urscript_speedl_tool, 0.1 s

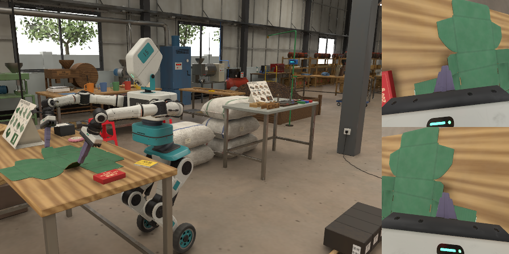R -839 500 1802, 8 90 -44, -67 37 64, 0. L -549 501 1525, -44 90 6, -67 -37 64, 0. Base. Camera 556, 0 21 98, 100 0 0

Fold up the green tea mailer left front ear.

speedl(in_tool([-0.006, -0.096, 0.021, 0.56, -0.10, 0.11]), a=5) # right
rq_move(255) # right
speedl(in_tool([-0.007, 0.093, 0.022, -0.51, -0.06, -0.12]), a=5) # left
rq_move(255) # left
set_base([0.000, 0.000, 0.00])
